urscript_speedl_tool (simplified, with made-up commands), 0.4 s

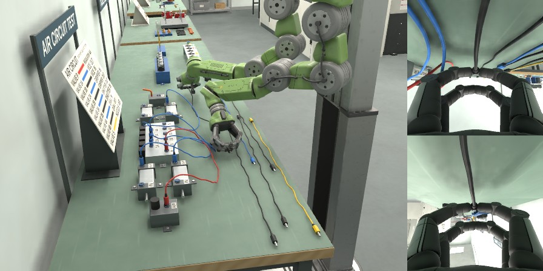R -113 657 1964, -22 60 77, -96 -2 -26, 7, tips 19 -13 130, 18 11 131, -18 5 129, -18 -5 129. L 69 666 1249, 22 59 -78, 96 0 27, 8, tips 18 12 130, 18 -12 131, -18 -5 131, -18 5 131. Base. Camera 709, -2 44 90, 100 4 0

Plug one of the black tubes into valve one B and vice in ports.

right: speedl(in_tool([0.046, 0.077, -0.240, 0.06, 0.46, 0.45]), a=5)
right: rq_move(255)
right: set_thumb([-0.002, 0.012, -0.007])
right: set_index([0.000, -0.015, -0.015])
right: set_middle([0.000, -0.017, -0.012])
right: set_ring([0.000, 0.017, -0.013])
left: speedl(in_tool([-0.106, -0.084, -0.033, -0.02, 0.50, -0.13]), a=5)
left: rq_move(255)
left: set_thumb([0.000, 0.000, 0.000])
left: set_index([0.000, 0.000, 0.000])
left: set_middle([0.000, 0.000, 0.000])
left: set_ring([0.000, 0.000, 0.000])
set_base([0.000, 0.000, 0.000])
